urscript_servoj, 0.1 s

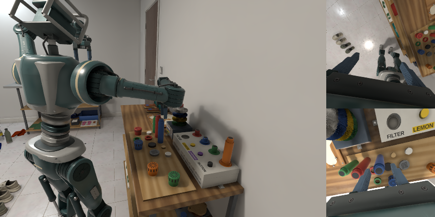R joints 73 65 -75 104 79 -91 85, 449 -342 205, 4 -5 -100, -73 -68 0, 54. L joints -24 134 58 105 135 -99 50, 353 221 504, 0 0 -100, 0 -100 0, 110. Torso joints 492. Base. Camera -439 -755 583, 86 40 -32, 44 -90 5
servoj([1.2672, 1.1394, -1.3029, 1.8230, 1.3834, -1.5872, 1.4866]) # right
rq_move(130) # right
servoj([-0.4251, 2.3469, 1.0112, 1.8365, 2.3623, -1.7238, 0.8776]) # left
rq_move(0) # left
set_torso([0.492])
set_base([0.000, 0.000, 0.0000])

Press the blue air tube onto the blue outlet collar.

servoj([1.2732, 1.1193, -1.3138, 1.8534, 1.3792, -1.5931, 1.5376]) # right
set_base([0.000, 0.000, 0.0001])
